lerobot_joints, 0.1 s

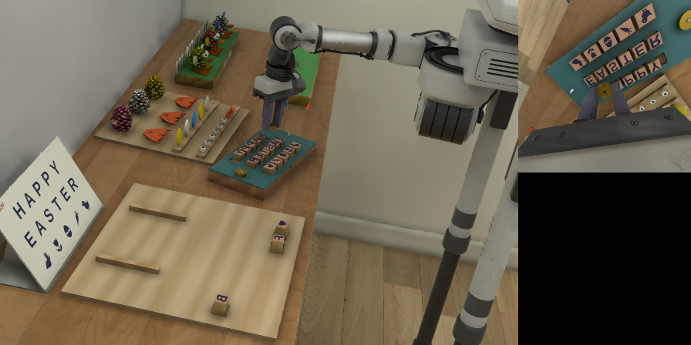R joints 98 88 -89 114 -91 91 -126, 584 -295 893, 1 0 -100, 61 79 0, 25. Torso joints 636. Base. Camera 466 1363 1661, 7 -88 -48, -98 -15 13
{"j1.pos": 97.6, "j2.pos": 88.2, "j3.pos": -88.7, "j4.pos": 113.9, "j5.pos": -91.2, "j6.pos": 91.5, "j7.pos": -126.1, "grip.pos": 23, "t1.pos": 635.5, "forward.pos": 0.0, "left.pos": 0.0, "turn_left.pos": 0.0}

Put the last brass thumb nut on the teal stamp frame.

{"j1.pos": 101.2, "j2.pos": 88.8, "j3.pos": -88.9, "j4.pos": 110.2, "j5.pos": -90.6, "j6.pos": 91.5, "j7.pos": -146.9, "grip.pos": 13, "t1.pos": 635.2, "forward.pos": 0.0, "left.pos": -0.1, "turn_left.pos": 0.0}
